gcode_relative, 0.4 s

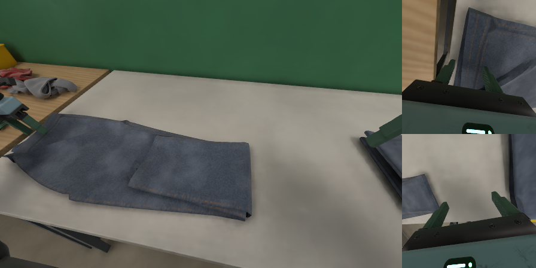R 471 -313 1000, 13 18 -98, -1 -98 -18, 100. L 510 624 849, 12 -17 -98, 0 -98 17, 62. Base. Head 10 45. Camera 221 14 1224, 70 12 -71, 17 -98 0

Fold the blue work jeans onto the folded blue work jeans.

T2 G91 G1 X0.0 Y0.5 Z-9.3 A0.6 B-0.3 C0.0 S62.0
